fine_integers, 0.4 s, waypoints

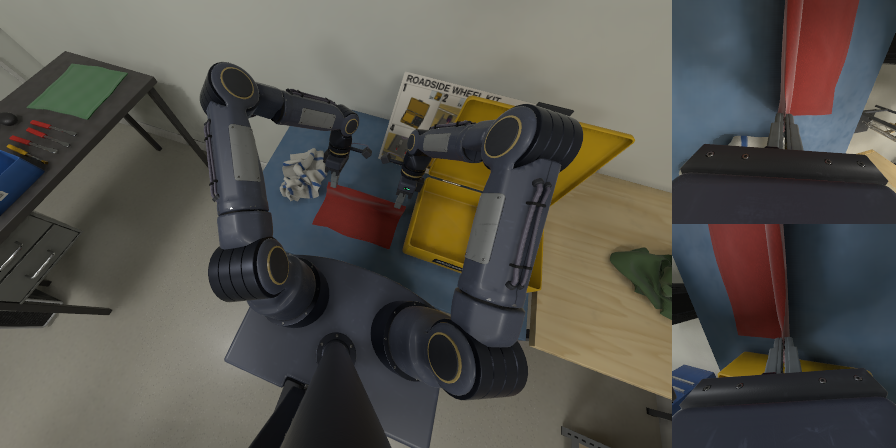R 457 -43 68, -35 0 -94, 94 0 -35, 3. L 458 189 68, -35 0 -94, -94 0 35, 2. Base. Head 21 67. Camera 29 22 786, 36 14 -92, 35 -94 0
45728,-4252,6823,-20247,-20290,3704,258,45787,18877,6767,20238,-20264,-3654,225,0,0,0,3594,11676

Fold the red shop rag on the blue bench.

49182,-4292,2088,-19832,-19717,4368,550,49215,18869,2094,19780,-19822,-4321,0,16,1,2,3588,11667
